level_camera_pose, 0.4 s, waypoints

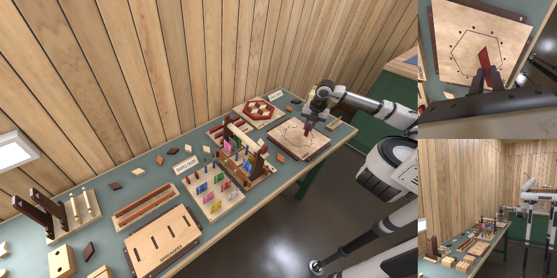R 476 709 742, 0 100 0, 88 0 -48, 17. Base. Camera 809, -3 72 69, 100 4 0
R619677436500600500588500452017 B500500500

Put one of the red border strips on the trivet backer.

R631685432501600500590500457010
